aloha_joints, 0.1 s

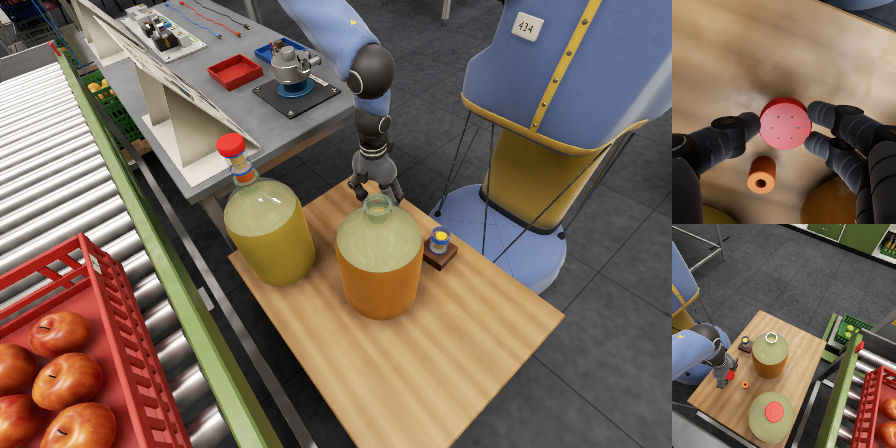R joints 111 30 -123 131 -62 0 80, 549 -110 63, 0 1 -100, -27 96 1, 39, tips 0 -32 176, 15 29 178, -15 30 178. Torso joints 457. Camera 913 325 708, -30 -55 -78, -79 60 -12
[1.936, 0.520, -2.140, 2.290, -1.079, -0.008, 1.402, 0.26, 0.000, -0.032, 0.176, 0.015, 0.029, 0.178, -0.015, 0.030, 0.178, 0.457]

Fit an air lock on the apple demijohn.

[1.974, 0.463, -2.082, 2.295, -1.094, 0.059, 1.443, 0.16, 0.000, -0.006, 0.166, 0.015, 0.009, 0.172, -0.015, 0.009, 0.172, 0.458]
